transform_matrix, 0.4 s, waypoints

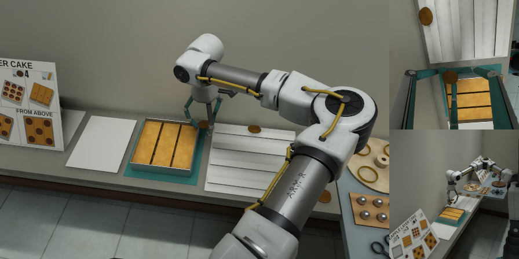R 628 -163 880, 0 -1 -100, -79 62 -1, 44, tips 0 -30 199, 22 13 199, -25 15 199. Base. Camera 8 -210 1610, 64 9 -77, 11 -99 -2
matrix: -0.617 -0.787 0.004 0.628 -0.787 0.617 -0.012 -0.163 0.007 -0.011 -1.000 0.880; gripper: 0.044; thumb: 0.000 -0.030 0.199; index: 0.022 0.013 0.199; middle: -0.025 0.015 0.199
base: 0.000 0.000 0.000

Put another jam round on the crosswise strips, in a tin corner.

matrix: -0.538 -0.843 -0.001 0.620 -0.843 0.538 -0.001 -0.105 0.001 0.000 -1.000 0.855; gripper: 0.029; thumb: 0.000 -0.027 0.199; middle: -0.022 0.010 0.198
